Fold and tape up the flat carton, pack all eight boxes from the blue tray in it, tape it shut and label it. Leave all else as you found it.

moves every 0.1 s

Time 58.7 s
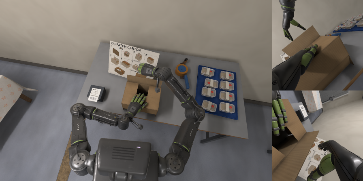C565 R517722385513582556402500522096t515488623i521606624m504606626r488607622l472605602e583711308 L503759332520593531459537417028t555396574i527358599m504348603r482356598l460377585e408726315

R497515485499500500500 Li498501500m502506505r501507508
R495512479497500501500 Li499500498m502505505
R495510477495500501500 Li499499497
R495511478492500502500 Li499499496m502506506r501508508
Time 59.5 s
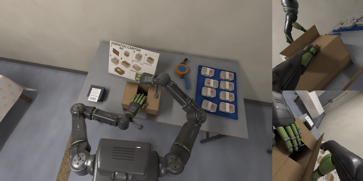C565 R513732370506594533403499522096t514487623i519604625m504606626r488607622l472605602e587715305 L503759332519593531459536416030t555396574i526355593m505346601r483354597l460377585e408726315

R498519491482500503500i504501500 Li501501502
R498523492482499502500t503501501 Li501501503m500506507r500509509
R499524495482499502500i505502500 Lm500507508
R499522498484499502500t503501501 Li500501502m500507508
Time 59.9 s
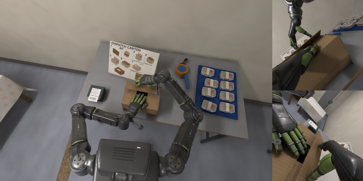C565 R513740366501600508403499522096t516487623i522606624m504606626r488607622l472605602e583718307 L503759332519593531459536416030t555396574i527355596m505346602r482355597l460377585e408726315

R499517500488499501500
R500511500t500502501 Li500501500
R500506500498500499500
R500505499499500499500t498503501i500501500 Li500501501
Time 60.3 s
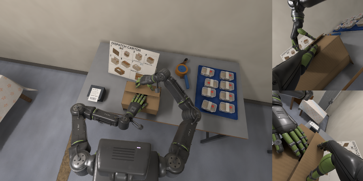C565 R513742366499600501403499522096t517487623i523606624m504606625r488607622l472605602e581719308 L503759332519593531459536416029t555396574i527356595m504347602r482355597l460377585e408726315

Li500502502
R500505500t498503501i499501500 Li500501501r501509509
Ri499500500 Li500502503
Rt498503501i498500500 Li500501502r501509510
Rt497503501 Li500502503m500507507
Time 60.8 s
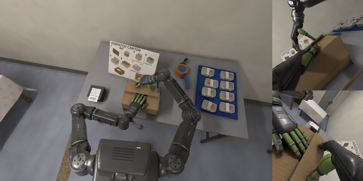C565 R513742366499600501402499522096t517487623i522606624m504606625r488607622l472605602e581719308 L503759332519593531459536416029t555396574i527356596m504347602r482355597l460377585e408726315

hold
hold
R500493504 Lr501510509
R501480508t498503501 L499507499
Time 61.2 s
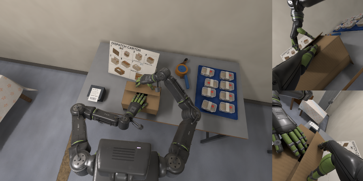C565 R513740367499600500402499522096t515488623i521607624m504606626r488607622l472605602e581718309 L503759332519593531459536417029t555396574i527356597m504347602r482355597l460377585e408726315

R503475510 L499503499m501506506
R504476510t499501500i499499500 L498497498
R506478511t501498500 L499488499497500501500i500501501
R508479512i500499500 L499478500r500507507
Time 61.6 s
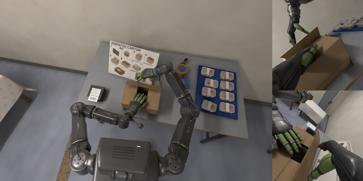C565 R515731373500600500402500522096t514489623i520605624m504606626r488607622l472605602e577712312 L503755333519594530458535416026t555396574i527358599m505352607r483360602l460377585e408724315

R509481512i501500500 L496470500499501501500i500499498m499501501r499504504e498480504
R510482512 L491466501m499496496r499502502e491475503
R509483511i500501500 L485463502500502501500m499495495e483474499
R509484510t500499500 L480461502499504502500m500495495r500497497e478472495
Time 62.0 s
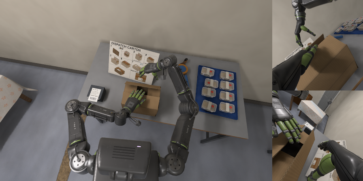C565 R520723378500600500402500522096t515488623i521606624m504606626r488607622l472605602e574706314 L499740334518594529455534417028t555396574i527357597m504348604r482363605l460377585e405714316

R509483510 L476458502499506503500r500494494e472467491
R509484509 L475460502499506503500r500493493
R506489505 L484473500
L494490499499501500500
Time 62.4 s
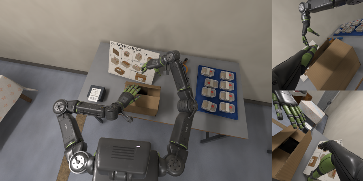C565 R523718382500600500402500522096t515487623i521606624m504606626r488607622l472605602e571700315 L490727334517595527449532420029t555396574i527357597m504347602r482355598l460377585e395703313

hold
hold
R500499499
hold
B501498500
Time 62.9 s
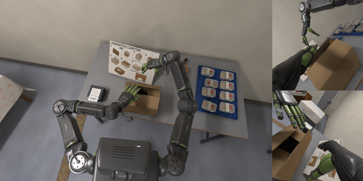C565 R523718382500600500402500522096t515487623i521606624m504606626r488607622l472605602e570700315 L491727335517595526449531420029t555396574i527357597m504347602r482355598l460377585e394703312

B505491500
B511482500
B516472499
B521463499
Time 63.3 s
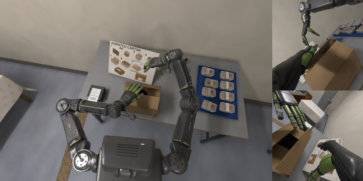C565 R529718385501600501402500522096t515488623i521606624m504606626r488607622l472605602e577700319 L497727338517595526449532420029t555396574i527357597m504347602r482355598l460377585e402703317

B525456499
B528450499
B530446499
B532443499
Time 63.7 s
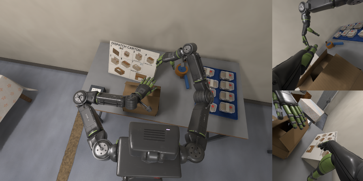C565 R552718397500600500402500522096t515488623i521606624m504606626r488607622l472605602e599700330 L519728350517595526449531420029t555396574i527357597m504347602r482355598l460377585e423703328

B533442499
B532443499
B531446499
B528450499
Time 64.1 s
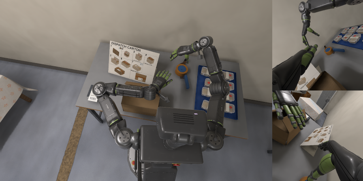C565 R578719411500600500403500522096t515488623i521606624m504606626r488607622l472605602e625700344 L545728364517595526449531420029t555396574i527357597m504347602r482355598l460377585e448703342

B525456499
B521463499
B516471499
B511480500
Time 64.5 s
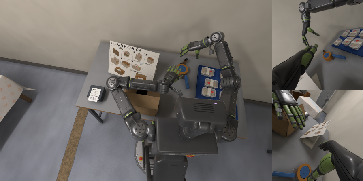C565 R596719420500600500403500523096t515488623i521606624m504606626r488607622l472605602e642700352 L563728373517595526448531420029t555396574i527357597m504347602r482355598l460377585e465703351

B506490500
hold
hold
hold
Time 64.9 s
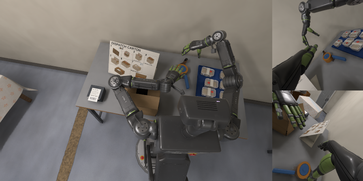C565 R597718421500600500403500523096t515488623i521606624m504606626r488607622l472605602e644700354 L564727374517595526448531420029t555396574i527357597m504347602r482355598l460377585e468703352

hold
hold
hold
hold
